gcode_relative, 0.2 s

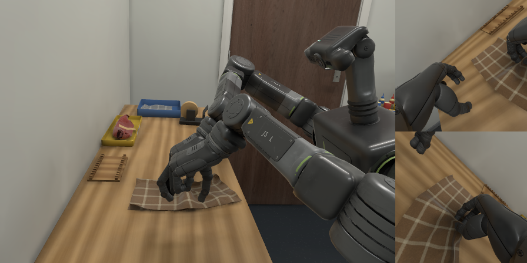R 542 -62 821, 2 4 -100, 99 16 2, 0, tips 16 39 123, 24 55 125, 1 51 125, -10 43 56, -22 41 51. L 543 114 881, 2 -7 -100, -99 12 -2, 52, tips 15 -13 124, 24 -80 125, 6 -80 125, -10 -40 66, -21 -39 59. Base. Camera 578 722 1231, -8 -95 -32, -100 7 6

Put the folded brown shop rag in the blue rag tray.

T1 G91 G1 X-0.1 Y-0.4 Z0.4 A3.9 B0.4 C2.4 S0.0
T2 G91 G1 X-1.3 Y-4.1 Z-2.2 A0.0 B0.0 C0.2 S51.9
